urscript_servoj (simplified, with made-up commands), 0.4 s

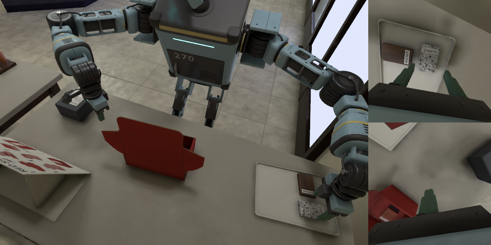R joints 122 52 -97 108 -89 86 -96, 491 -265 136, 0 -1 -100, -48 -88 1, 0. L joints 110 65 -90 63 -90 83 -86, 535 575 78, -1 0 -100, 100 10 -1, 72. Torso joints 399. Base. Camera 937 205 778, -63 -18 -76, -32 95 4
right: servoj([2.1330, 0.9138, -1.6974, 1.8826, -1.5489, 1.5053, -1.6798])
right: rq_move(255)
left: servoj([1.9152, 1.1265, -1.5716, 1.1057, -1.5638, 1.4483, -1.4945])
left: rq_move(87)
set_torso([0.399])
set_base([0.000, 0.000, 0.0000])

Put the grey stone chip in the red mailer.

right: servoj([2.1326, 0.9127, -1.6975, 1.8812, -1.5485, 1.5054, -1.6802])
right: rq_move(254)
left: servoj([1.8930, 1.1198, -1.5733, 1.0939, -1.5679, 1.4192, -1.4916])
set_base([0.000, 0.000, 0.0001])
